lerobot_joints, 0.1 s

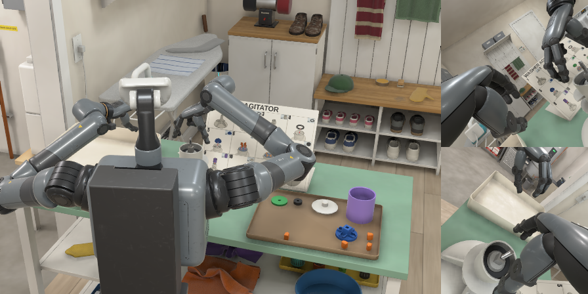R joints 63 50 -38 107 86 -77 -5, 574 -40 253, 1 0 -100, 38 93 0, 96, tips 17 -12 122, 29 106 123, 6 103 125, -13 40 66. L joints 25 60 -14 126 57 -44 17, 604 143 285, 46 -36 -81, -64 50 -58, 36, tips 17 -20 123, 26 -73 124, 6 -73 124, -15 -73 121. Torso joints 606. Base. Camera -1220 -272 1161, 88 7 -46, 8 -100 1
{"right_j1.pos": 62.8, "right_j2.pos": 49.5, "right_j3.pos": -38.1, "right_j4.pos": 106.7, "right_j5.pos": 86.2, "right_j6.pos": -77.3, "right_j7.pos": -4.6, "right_grip.pos": 100, "right_thumb_x.pos": 16.9, "right_thumb_y.pos": -11.8, "right_thumb_z.pos": 122.2, "right_index_x.pos": 29.1, "right_index_y.pos": 106.2, "right_index_z.pos": 123.4, "right_middle_x.pos": 5.6, "right_middle_y.pos": 103.2, "right_middle_z.pos": 124.9, "right_ring_x.pos": -13.1, "right_ring_y.pos": 40.1, "right_ring_z.pos": 66.2, "left_j1.pos": 25.2, "left_j2.pos": 59.5, "left_j3.pos": -14.2, "left_j4.pos": 126.5, "left_j5.pos": 57.3, "left_j6.pos": -44.0, "left_j7.pos": 16.6, "left_grip.pos": 37, "left_thumb_x.pos": 17.0, "left_thumb_y.pos": -20.3, "left_thumb_z.pos": 123.3, "left_index_x.pos": 25.9, "left_index_y.pos": -72.6, "left_index_z.pos": 124.4, "left_middle_x.pos": 5.6, "left_middle_y.pos": -72.6, "left_middle_z.pos": 124.2, "left_ring_x.pos": -14.9, "left_ring_y.pos": -73.3, "left_ring_z.pos": 121.1, "t1.pos": 606.2, "forward.pos": 0.0, "left.pos": 0.0, "turn_left.pos": 0.0}

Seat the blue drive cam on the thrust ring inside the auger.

{"right_j1.pos": 62.8, "right_j2.pos": 49.5, "right_j3.pos": -38.2, "right_j4.pos": 106.7, "right_j5.pos": 86.2, "right_j6.pos": -77.3, "right_j7.pos": -4.6, "right_grip.pos": 100, "right_thumb_x.pos": 17.1, "right_thumb_y.pos": -12.1, "right_thumb_z.pos": 122.1, "right_index_x.pos": 29.4, "right_index_y.pos": 106.3, "right_index_z.pos": 123.5, "right_middle_x.pos": 5.6, "right_middle_y.pos": 106.7, "right_middle_z.pos": 124.1, "right_ring_x.pos": -13.3, "right_ring_y.pos": 39.8, "right_ring_z.pos": 66.1, "left_j1.pos": 25.2, "left_j2.pos": 59.5, "left_j3.pos": -14.2, "left_j4.pos": 126.5, "left_j5.pos": 57.3, "left_j6.pos": -44.0, "left_j7.pos": 16.6, "left_grip.pos": 37, "left_thumb_x.pos": 17.1, "left_thumb_y.pos": -20.3, "left_thumb_z.pos": 123.3, "left_index_x.pos": 25.8, "left_index_y.pos": -72.6, "left_index_z.pos": 124.4, "left_middle_x.pos": 5.6, "left_middle_y.pos": -72.7, "left_middle_z.pos": 124.2, "left_ring_x.pos": -15.4, "left_ring_y.pos": -72.8, "left_ring_z.pos": 121.1, "t1.pos": 606.2, "forward.pos": 0.0, "left.pos": 0.0, "turn_left.pos": 0.0}
